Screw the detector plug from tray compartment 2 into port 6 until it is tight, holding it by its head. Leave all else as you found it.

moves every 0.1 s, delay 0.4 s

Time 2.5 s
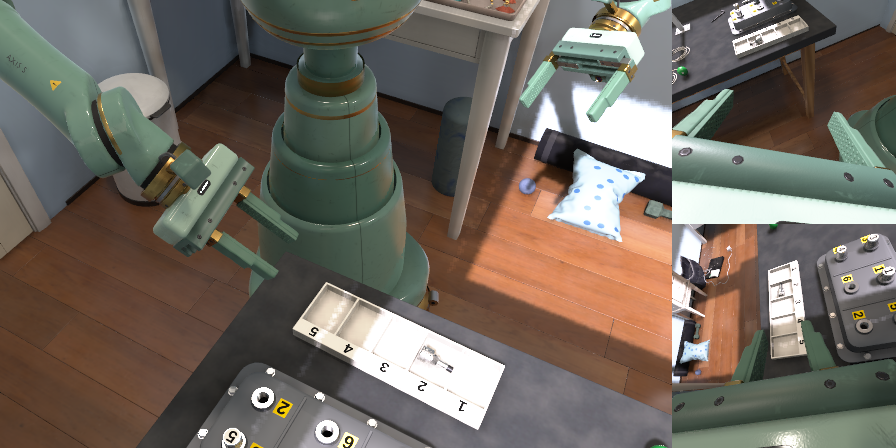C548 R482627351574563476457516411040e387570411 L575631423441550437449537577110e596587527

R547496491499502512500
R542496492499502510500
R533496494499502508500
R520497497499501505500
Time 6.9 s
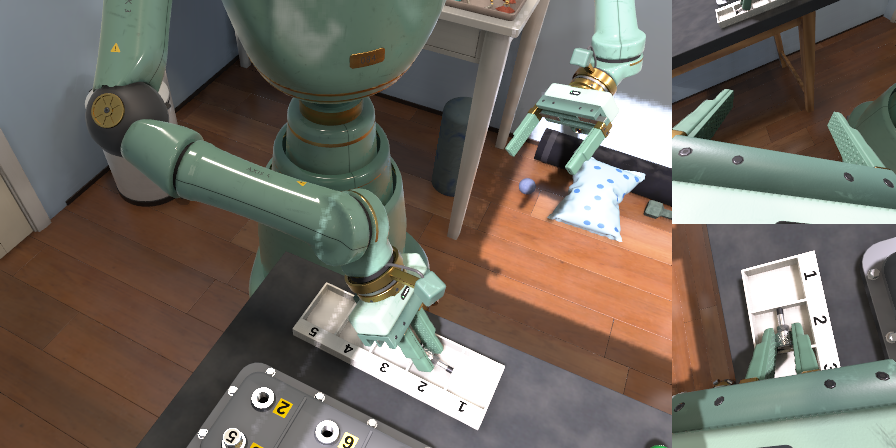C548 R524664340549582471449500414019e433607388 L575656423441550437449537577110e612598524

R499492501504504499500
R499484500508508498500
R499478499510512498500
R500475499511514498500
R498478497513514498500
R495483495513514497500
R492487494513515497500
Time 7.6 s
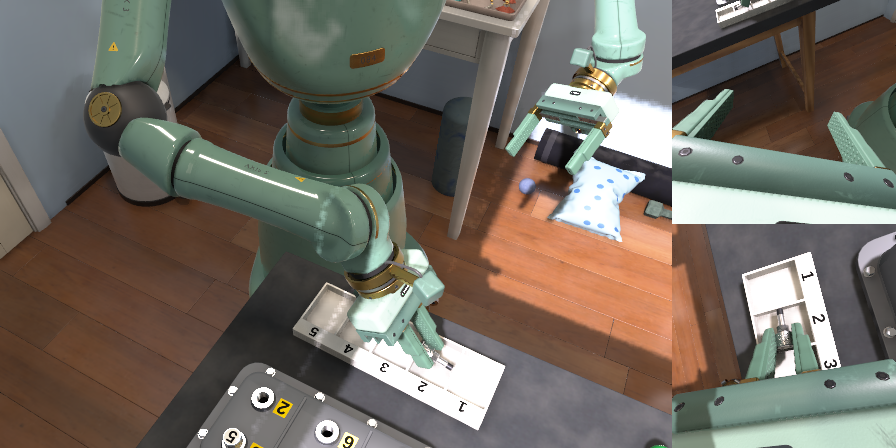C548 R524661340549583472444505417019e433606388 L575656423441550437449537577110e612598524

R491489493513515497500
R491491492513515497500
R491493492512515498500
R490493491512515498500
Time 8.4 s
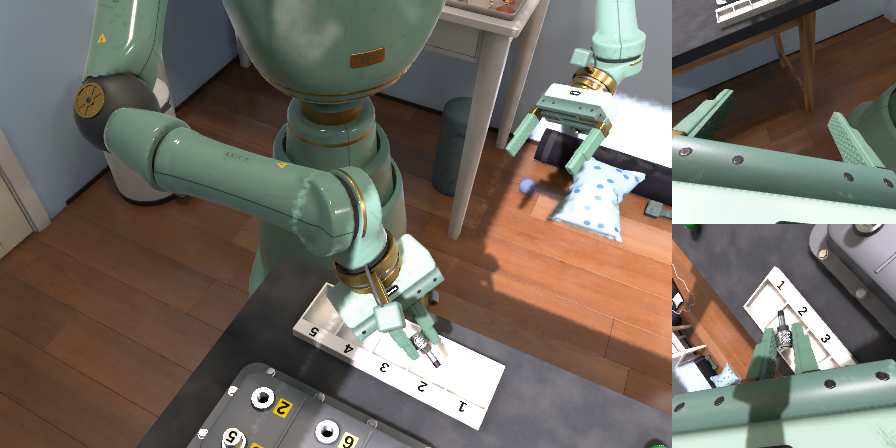C548 R519649336546587484418536456019e433602384 L575656423441550437449537577110e612598524

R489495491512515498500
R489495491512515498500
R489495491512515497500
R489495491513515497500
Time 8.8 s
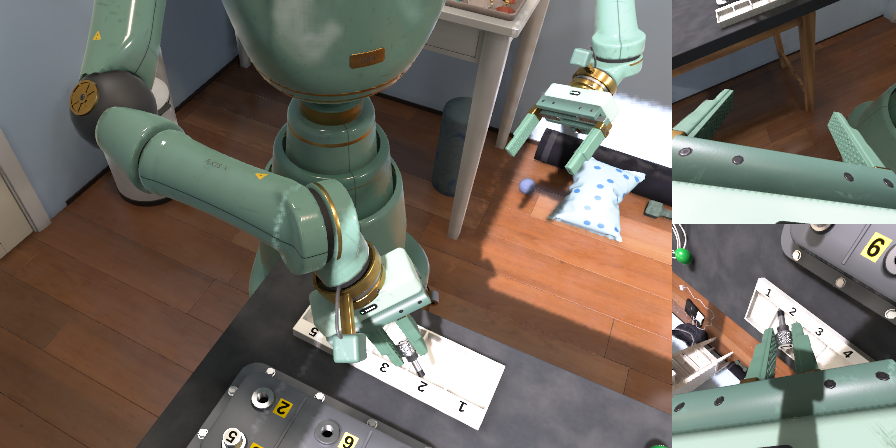C548 R515646332548587490413546482019e432600383 L575656423441550437449537577110e612598524

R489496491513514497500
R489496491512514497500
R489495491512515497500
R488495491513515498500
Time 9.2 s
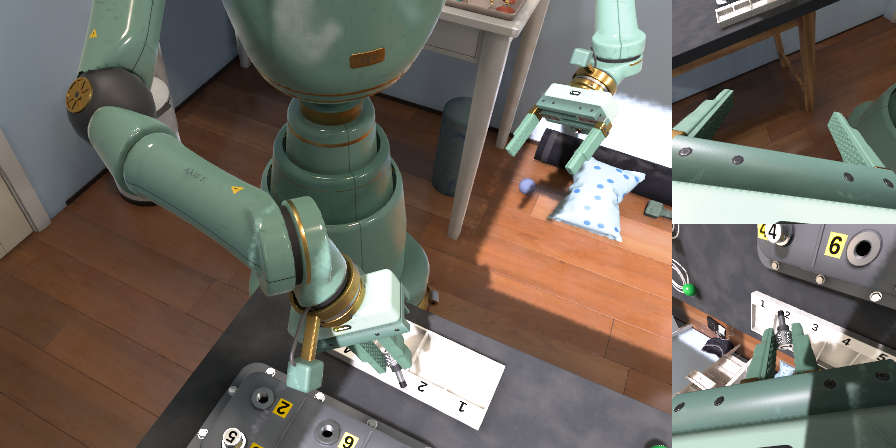C548 R510644328550587496414550511019e432599382 L575656423441550437449537577110e612598524

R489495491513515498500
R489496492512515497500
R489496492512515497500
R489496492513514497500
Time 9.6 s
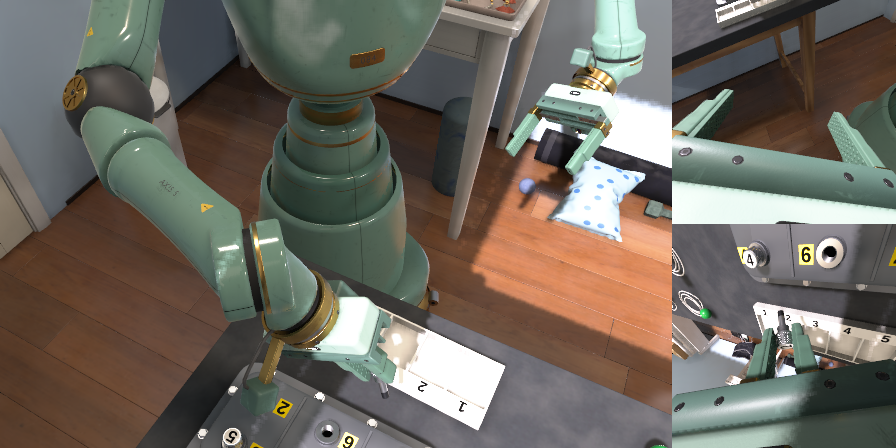C548 R505643324554584501422549538019e432598382 L575656423441550437449537577110e612598524

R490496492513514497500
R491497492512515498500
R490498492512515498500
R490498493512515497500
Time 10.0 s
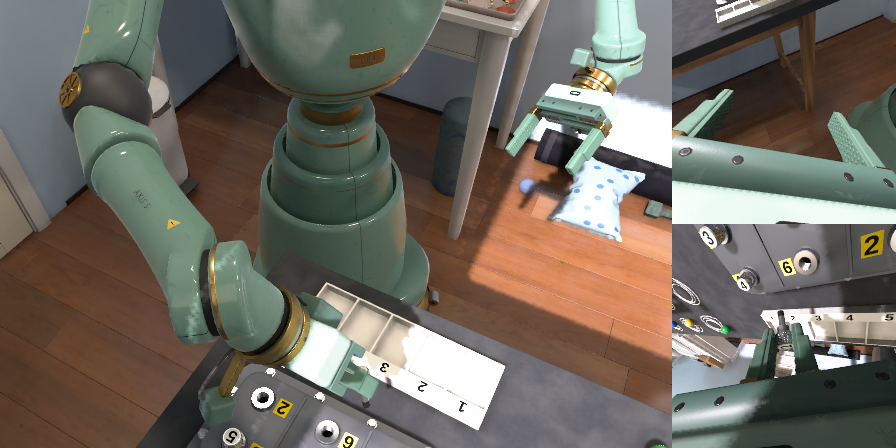C548 R500641320558581504435543563019e432597381 L575656423441550437449537577110e612598524

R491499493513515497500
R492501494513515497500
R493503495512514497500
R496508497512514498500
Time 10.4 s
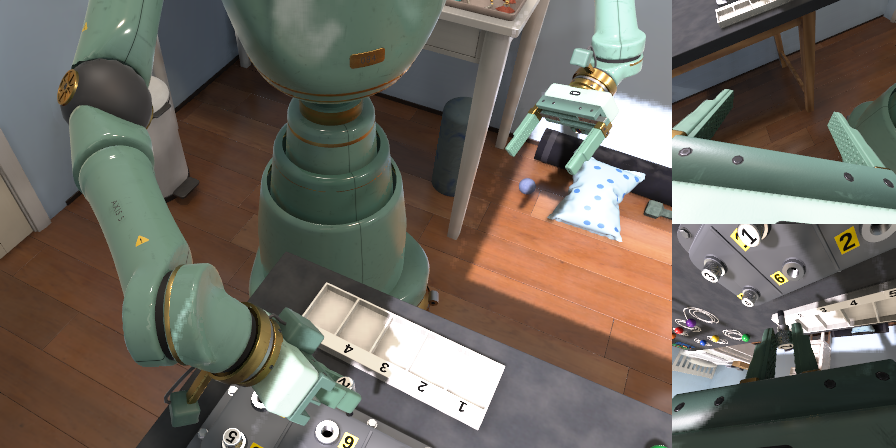C548 R496640317562578507453531582019e433595380 L575656423441550437449537577110e612598524

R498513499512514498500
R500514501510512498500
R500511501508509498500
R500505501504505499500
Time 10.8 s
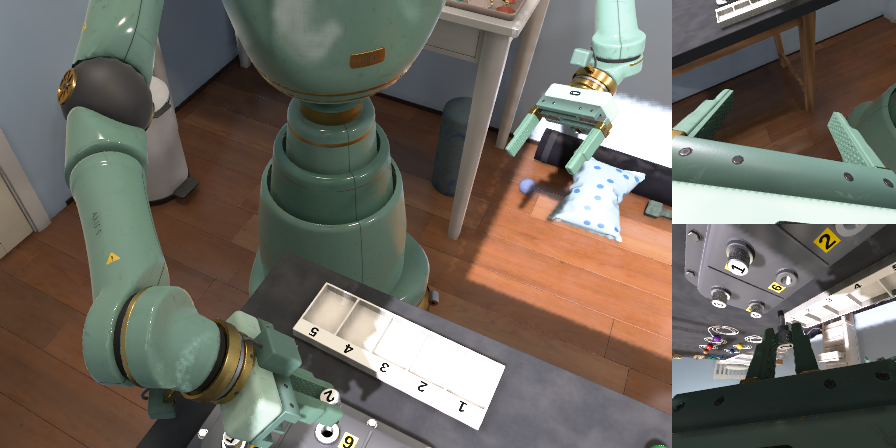C548 R493641314568573507473516595019e433594379 L575656423441550437449537577110e612598524

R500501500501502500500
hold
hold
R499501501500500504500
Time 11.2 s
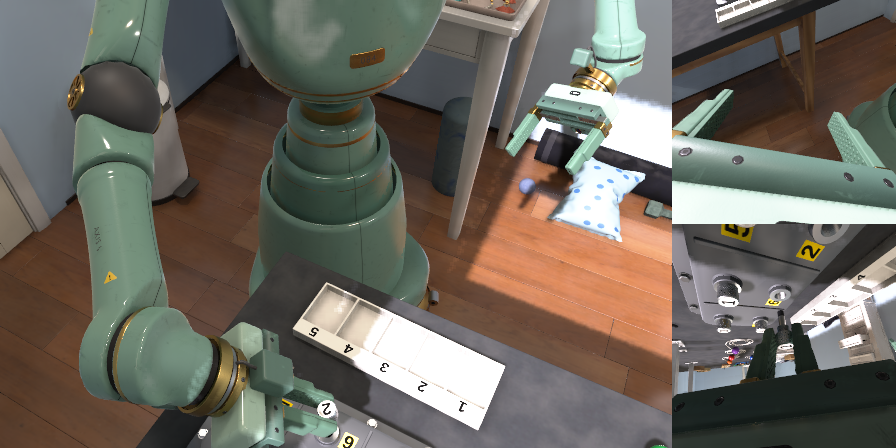C548 R492646314571570506491501600019e435596380 L575656423441550437449537577110e612598524

R499504501499500509500e503501501
R499507501499500510500
R499509502500500509500
R498510501500500506500
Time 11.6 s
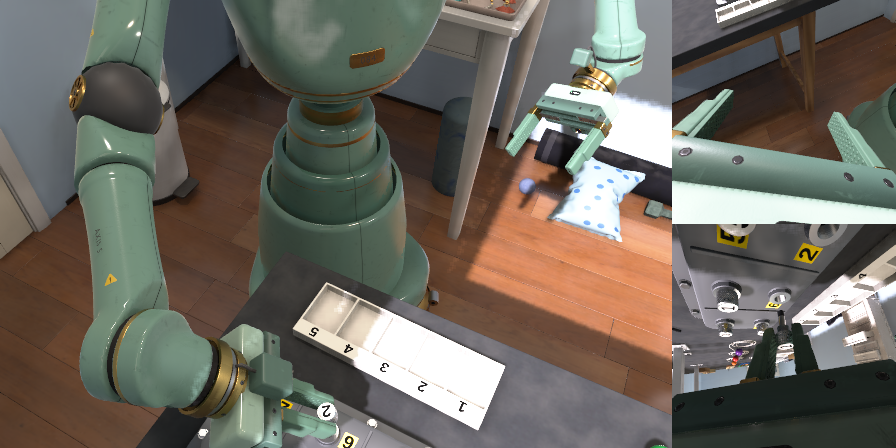C548 R492647314571570506492500600019e435597380 L575656423441550437449537577110e612598524

R499510500500500503500
R500510500
R500510501
R500509501
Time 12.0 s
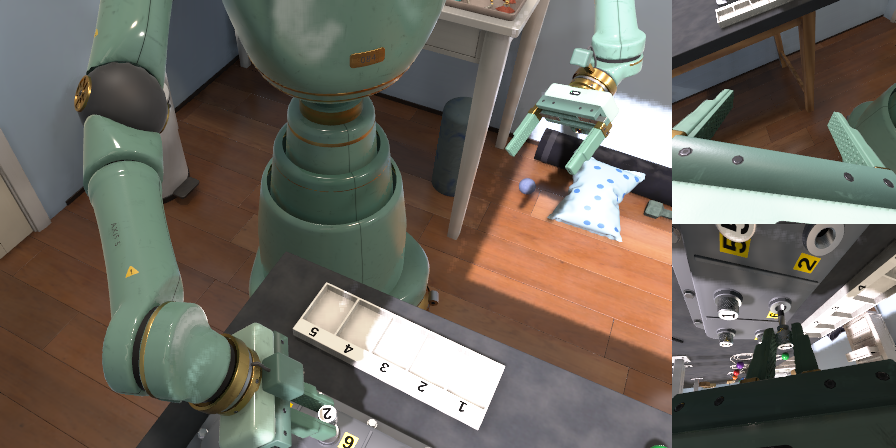C548 R492650314562579505492499600019e437597380 L575656423441550437449537577110e612598524

R499506500
R500502500
hold
hold
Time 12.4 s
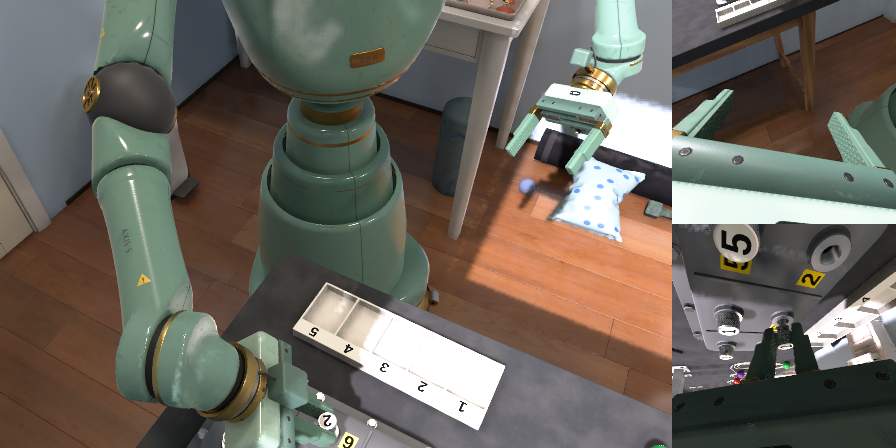C548 R492654314560580505492499600019e439596380 L575656423441550437449537577110e612598524

R500502500499500500512
hold
R500501500
hold
R499499500500500503500
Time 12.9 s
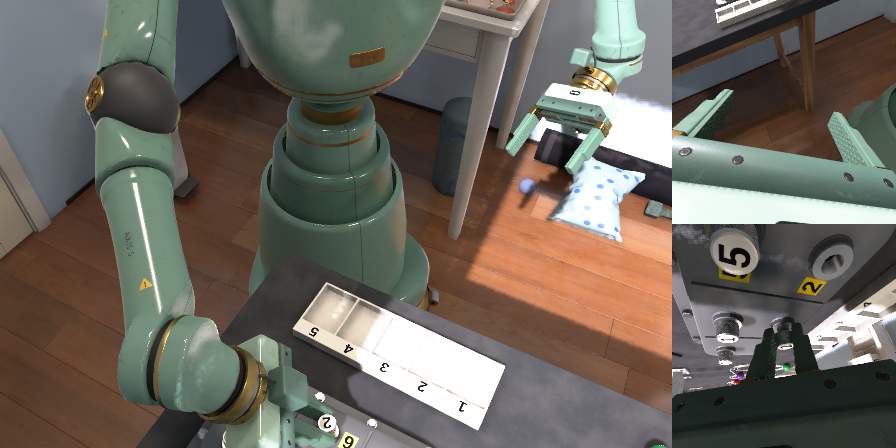C548 R492655315560580505492499600019e440596380 L575656423441550437449537577110e612598524

R499499500500500507500
R500498500499500511500
R501497500498500514500
R500497500498500516500
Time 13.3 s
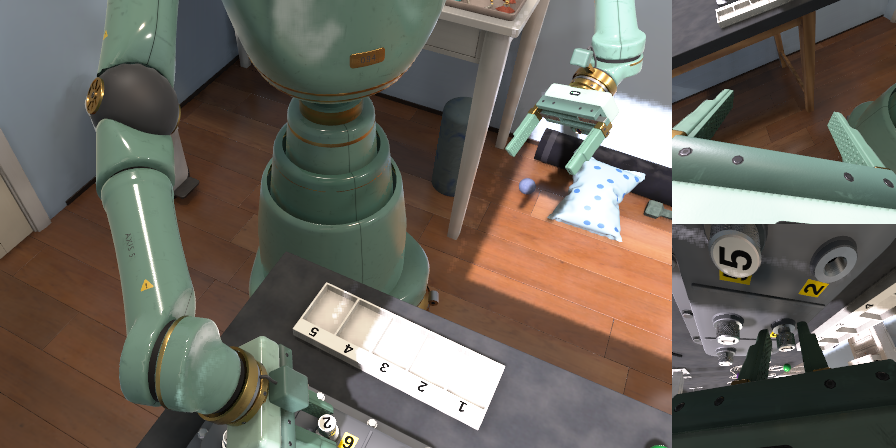C548 R492656315560580505492500600031e440597380 L575656423441550437449537577110e612598524

R500498500499500517500
R500498501499500517500e511486492
R500497501499500517500
R499497500499500516500e514485493
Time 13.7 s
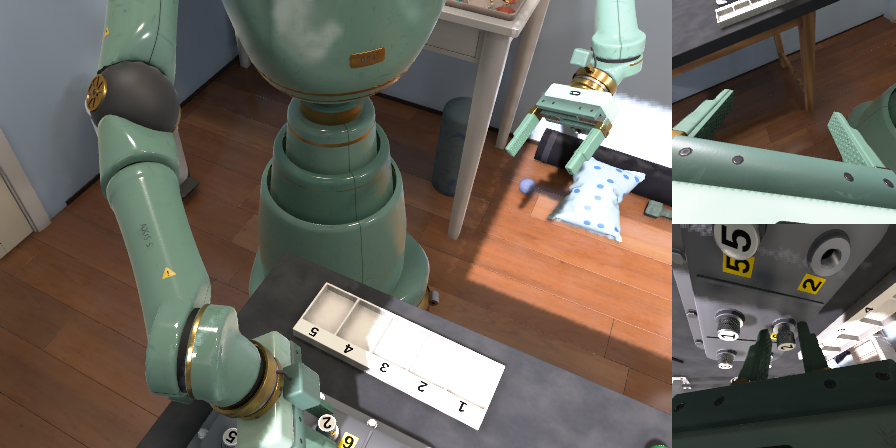C548 R492656314547588504492500600031e440596379 L575656423441550437449537577110e612598524

R500498500498500516500
R500498500498500515500e519485494
R500497500499500512500
R499497500499500508500
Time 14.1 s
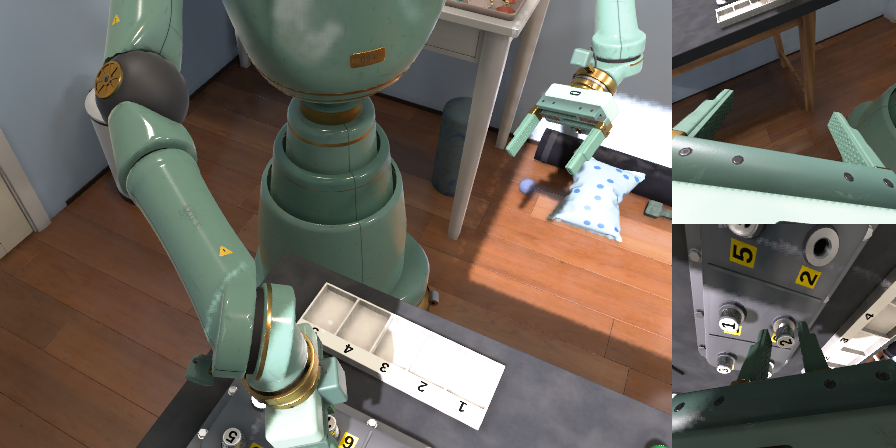C548 R492655315524597502493500600031e445590377 L575656423441550437449537577110e612598524

R500499501500500504500
R500499500
R500499500
hold
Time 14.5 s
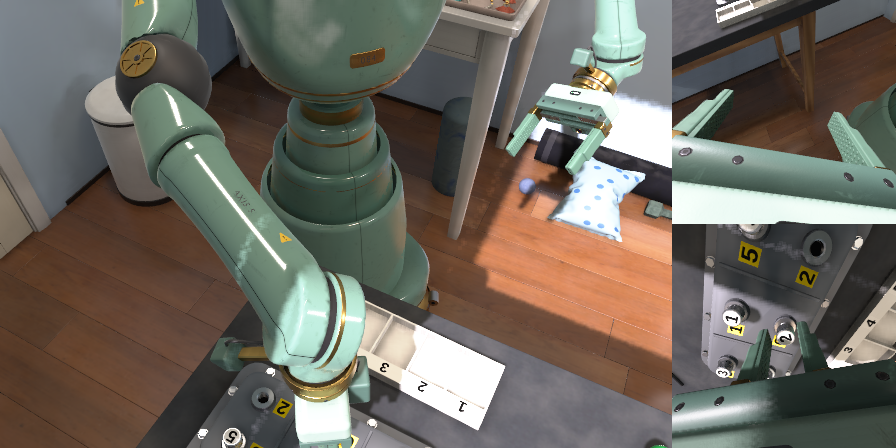C548 R492654314503600500493500600031e452585374 L575656423441550437449537577110e612598524

hold
R500500500500479500500
R500500500500457500500
R500499500500448500500
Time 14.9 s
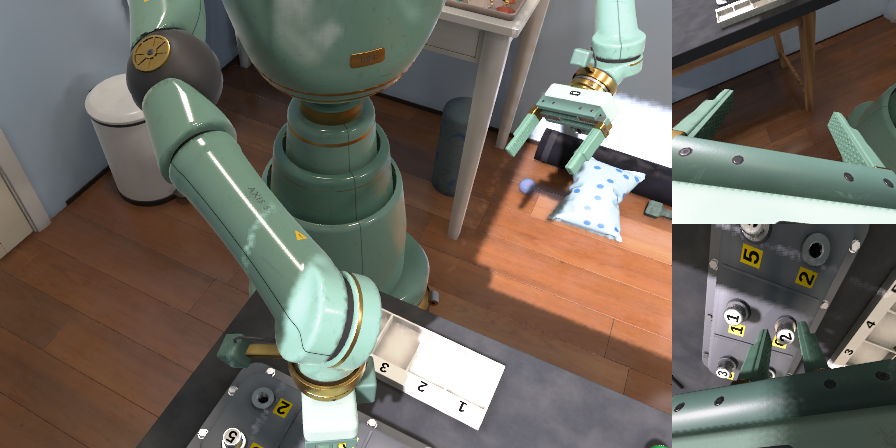C548 R492654314500600500493500600031e454584374 L575656423441550437449537577110e612598524

R499499501501448499500
R499500501501448499500
R500500500500448500500
R500499500500448500500
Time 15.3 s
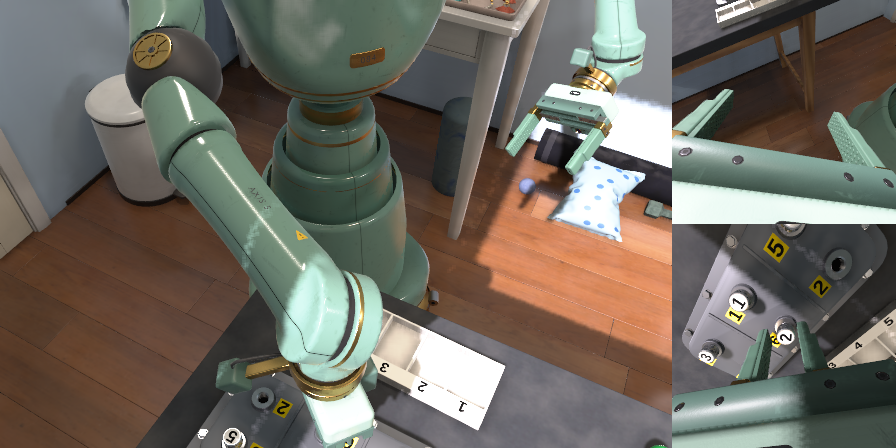C548 R492654314500600500454500589031e454583374 L575656423441550437449537577110e612598524

R500499501500448500500
R500500501501448500500
R500500500501448499500
R500499500500448499500
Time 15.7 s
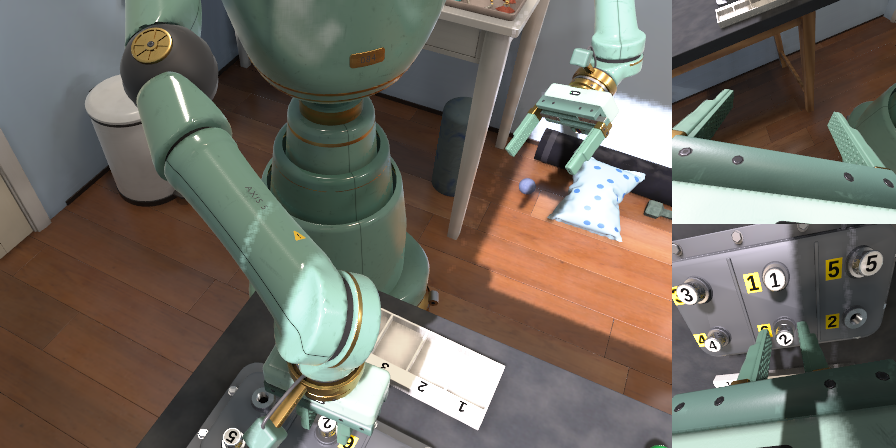C548 R492654314500600500405500532031e454582374 L575656423441550437449537577110e612598524

R499500500500448500500
R499500500500449500500
R500499501501448500500
R500499501501448500500
